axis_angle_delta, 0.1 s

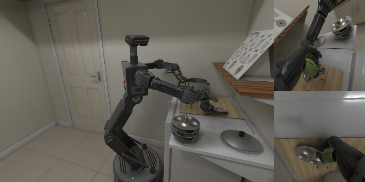R 621 -243 906, 89 30 -35, -33 -10 -94, 0, tips 15 45 122, 23 56 125, 6 57 123, -10 40 62, -21 39 56. L 400 -141 1051, 7 -17 -98, -21 96 -19, 38, tips 15 -20 124, 24 -73 125, 7 -74 125, -10 -40 66, -21 -40 59. Base. Camera -177 -1122 1450, 18 93 -34, 98 -20 -4

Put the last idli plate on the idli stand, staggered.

right position: 0.0 0.1 1.4; rotation: 0.37 -0.93 0.00 7.5; thumb: 0.3 2.3 -1.2; index: -0.2 -1.4 -0.6; middle: -0.1 -0.9 -0.4; ring: 0.0 0.0 -0.3; little: 0.1 0.1 -0.2
left position: 0.0 0.0 0.0; gripper: 3.8; thumb: 0.0 0.0 0.0; index: 0.0 0.0 0.0; ring: 0.0 0.0 0.0; little: 0.0 0.0 0.0
base: 0.0 0.0 0.0
